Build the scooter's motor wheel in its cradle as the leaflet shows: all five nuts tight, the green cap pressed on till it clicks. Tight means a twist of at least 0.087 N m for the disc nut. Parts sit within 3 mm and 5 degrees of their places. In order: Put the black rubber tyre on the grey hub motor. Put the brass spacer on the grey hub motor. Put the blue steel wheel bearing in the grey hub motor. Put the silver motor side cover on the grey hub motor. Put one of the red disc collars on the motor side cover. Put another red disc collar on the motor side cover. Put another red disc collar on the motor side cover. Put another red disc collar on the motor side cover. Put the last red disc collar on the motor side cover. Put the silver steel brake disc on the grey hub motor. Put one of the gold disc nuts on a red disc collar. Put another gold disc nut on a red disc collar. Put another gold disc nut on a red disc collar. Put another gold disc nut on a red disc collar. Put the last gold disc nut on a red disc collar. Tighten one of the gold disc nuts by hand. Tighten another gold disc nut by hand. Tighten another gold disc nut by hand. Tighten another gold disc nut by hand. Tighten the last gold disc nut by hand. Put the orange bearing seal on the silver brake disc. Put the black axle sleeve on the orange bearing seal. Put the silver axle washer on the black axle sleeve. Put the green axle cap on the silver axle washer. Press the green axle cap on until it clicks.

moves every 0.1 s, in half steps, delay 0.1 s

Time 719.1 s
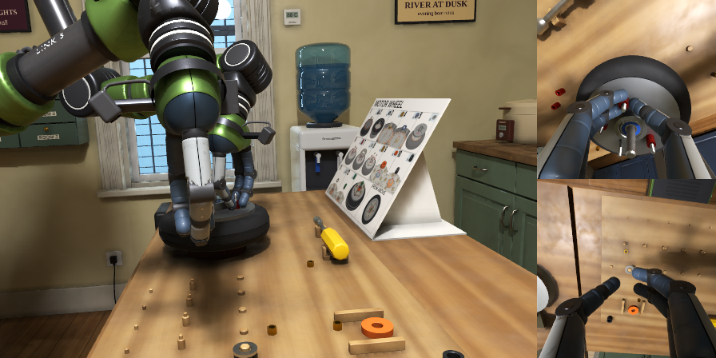C510 R482528354500600500472500596016t500483646i512516647m488516646e395499384 L483543443503600505448506415005t500512645i512492646m488487647e409493484

Lt500507501i500490500m500497500
Lt500507501i500494500m500499500
Li500498500m500501500
L498498500t500505501i500501500
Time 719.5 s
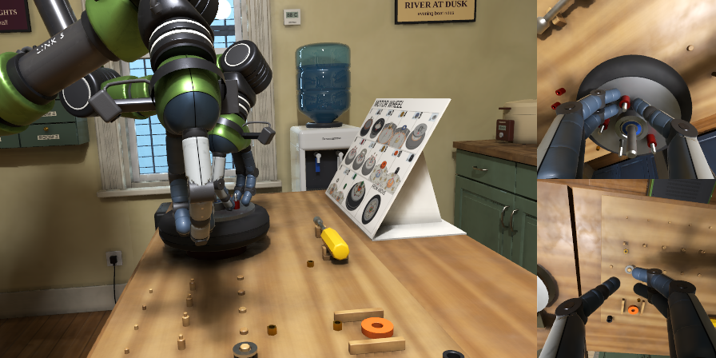C510 R481528354500600500472500596016t500483646i512516647m488516646e395499384 L483543443503600505448506415017t500517645i512483646m488483647e409493485

L498480500
L499460504
L503444528500496500500t500500501
L505446559500494500500t500497500
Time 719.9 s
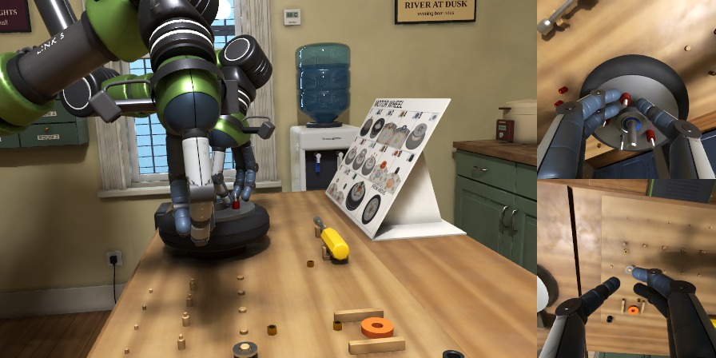C510 R482528354500600500472500596016t500483646i512516647m488516646e395499384 L483539444503600505448506415020t500521646i512484646m488483647e410493485

L509470593500492500500
L511500617500490500500
L512526629500490500500
L513542633500490500500t500499500
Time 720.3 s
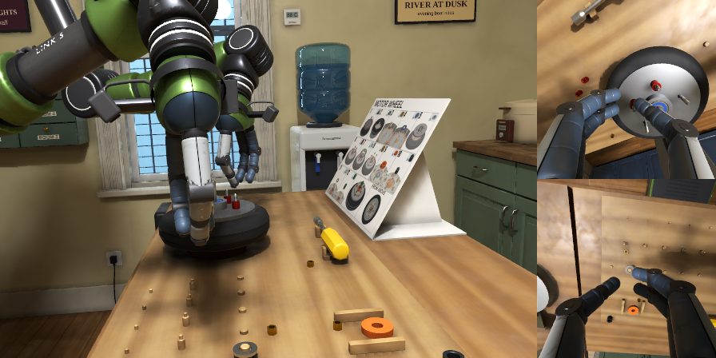C510 R481528354500600500472500596016t500483646i512516647m488516646e395499384 L485536461503600505453505412017t500518646i512484646m488483647e408494490

L514550630500490500500
L513556625500488500500
L511556607502490500500
L508552587502492500500
